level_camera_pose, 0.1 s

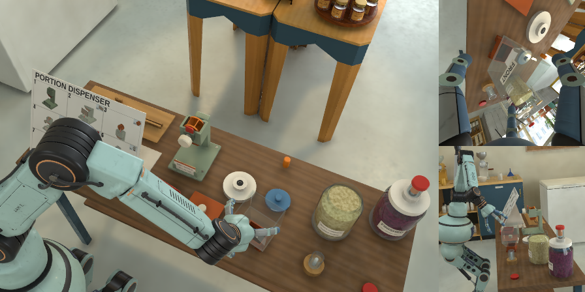R 88 1029 460, 34 81 48, 48 -59 66, 142, tips 0 -81 147, 70 40 147, -70 40 146. Base. Camera 1203, 1 82 58, 100 -2 0
R522757365534581548548441566142t500500500i500500500m500500500 B500500500

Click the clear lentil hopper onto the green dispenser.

R523758365534581548548441566142
